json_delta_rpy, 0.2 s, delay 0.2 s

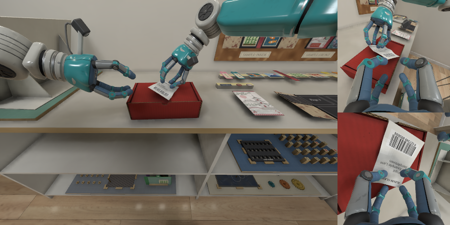R 565 5 892, -5 58 -81, 66 63 41, 40, tips 0 -27 123, 27 0 123, 0 27 123, -26 0 123. L 450 109 935, 29 -88 -37, -43 -47 77, 42, tips 0 28 123, 26 0 123, 0 -28 121, -27 0 123. Base. Head 0 38. Camera 161 1 1057, 79 0 -62, 0 -100 0

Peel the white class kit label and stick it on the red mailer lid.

{"right": {"grip": 0.42, "ring": {"ring_x": -1.3, "ring_y": 0.0, "ring_z": 0.3}}, "left": {"position": {"x": -8.0, "y": 25.0, "z": 12.0}, "grip": 0.34}}
